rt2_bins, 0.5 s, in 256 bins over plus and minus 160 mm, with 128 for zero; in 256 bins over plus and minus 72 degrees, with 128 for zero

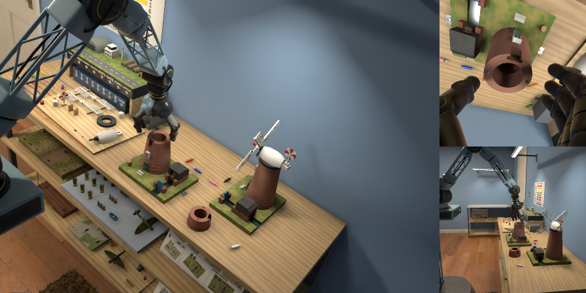R 731 -4 196, 19 7 -98, -26 97 2, 108, tips 0 -67 176, 30 64 178, 0 65 178, -30 64 178. Base. Camera -250 -865 1106, 70 41 -58, 60 -78 18

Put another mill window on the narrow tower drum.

0 128 133 137 128 128 128 75 128 128 128 128 128 128 128 128 128 128 128 128 128 128 128
